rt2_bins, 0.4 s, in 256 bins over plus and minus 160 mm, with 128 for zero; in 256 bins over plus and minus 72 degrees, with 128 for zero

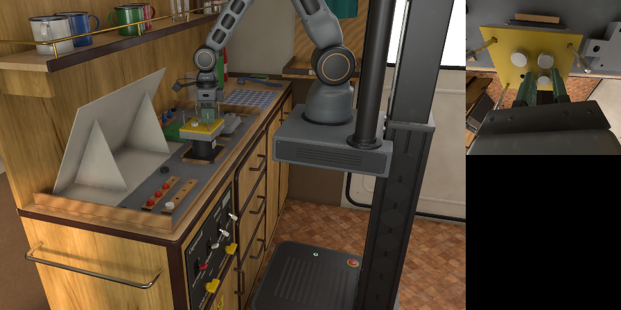R 410 115 935, 1 0 -100, 31 -95 0, 29. Base. Camera -80 1121 1341, 34 -83 -44, -93 -37 -2

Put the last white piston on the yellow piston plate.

0 136 162 168 128 128 136 177 128 128 128
